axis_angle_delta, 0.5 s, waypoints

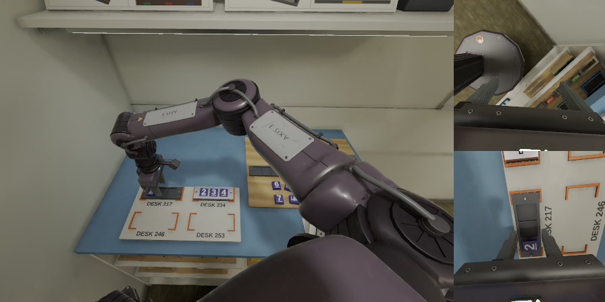R 565 -51 62, 0 0 -100, -81 58 0, 43. L 240 123 30, 7 9 -99, 99 7 7, 110. Base. Head -34 46. Camera 121 -44 640, 57 -39 -72, -57 -82 0

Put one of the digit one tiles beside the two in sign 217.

right position: -11.6 -15.3 0.3; rotation: -0.28 0.20 -0.94 0.6; gripper: 4.4
left position: 0.0 -0.1 0.0; rotation: 1.00 0.00 0.08 0.1
base: 0.0 0.0 0.0
